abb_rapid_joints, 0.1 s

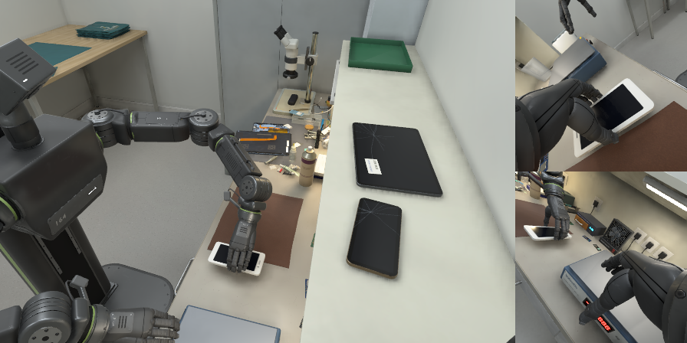R joints 118 76 -120 124 -99 37 -147, 482 -220 882, 7 26 -96, 91 39 17, 81, tips 13 -10 103, 18 89 104, 3 90 105, -11 90 102, -24 88 86. L joints 88 29 -99 73 126 -58 -55, 558 57 794, -9 -2 -100, -4 100 -2, 67, tips 11 -1 105, 18 -80 106, 4 -81 105, -10 -81 102, -23 -79 90. Torso joints 571. Base. Camera 771 -445 1525, -23 75 -62, 95 30 1
T_ROB_R: MoveAbsJ [117.8,76.3,-120.0,124.5,-99.2,37.1,-146.8], vmax, fine, tool0;
T_ROB_R: g_MoveTo 80.6;
T_ROB_R: Set_thumb [12.5,-10.4,103.3];
T_ROB_R: Set_index [17.7,89.0,104.3];
T_ROB_R: Set_middle [3.3,89.6,105.3];
T_ROB_R: Set_ring [-10.5,89.9,102.2];
T_ROB_R: Set_little [-23.7,87.8,85.8];
T_ROB_L: MoveAbsJ [88.3,29.4,-99.0,73.0,125.7,-58.5,-54.8], vmax, fine, tool0;
T_ROB_L: g_MoveTo 67.1;
T_ROB_L: Set_thumb [10.9,-1.2,104.7];
T_ROB_L: Set_index [18.3,-80.4,105.9];
T_ROB_L: Set_middle [3.7,-81.4,105.5];
T_ROB_L: Set_ring [-10.4,-81.3,102.3];
T_ROB_L: Set_little [-22.8,-78.7,90.2];
Set_torso [570.6];
Set_base [0.0,0.0,0.0];

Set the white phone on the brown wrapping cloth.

T_ROB_R: MoveAbsJ [117.8,75.6,-119.9,124.7,-99.9,37.3,-145.6], vmax, fine, tool0;
T_ROB_L: MoveAbsJ [88.2,29.9,-98.8,73.0,125.9,-58.6,-55.3], vmax, fine, tool0;
T_ROB_L: g_MoveTo 52.2;
T_ROB_L: Set_thumb [11.9,-22.2,103.7];
T_ROB_L: Set_index [17.7,-68.8,106.9];
T_ROB_L: Set_middle [3.5,-76.9,105.6];
T_ROB_L: Set_ring [-10.0,-76.6,102.3];
T_ROB_L: Set_little [-22.7,-78.7,90.2];
Set_base [0.9,19.9,-0.1];
